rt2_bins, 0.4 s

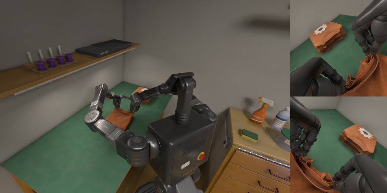R 546 5 60, 11 14 -98, 80 -60 0, 0, tips 13 41 125, 22 51 126, 5 54 125, -13 47 121, -28 49 110. L 638 85 60, -15 -6 -99, -36 93 0, 0, tips 15 -42 124, 22 -52 126, 6 -50 125, -12 -47 122, -28 -49 109. Base. Camera -283 439 776, 71 -47 -52, -51 -86 8

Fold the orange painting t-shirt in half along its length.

0 128 128 127 128 128 128 254 128 128 128 128 128 128 128 128 128 128 128 128 128 128 128 128 128 126 128 128 129 255 128 128 128 128 128 128 128 128 128 128 128 128 128 128 128 128 128 128
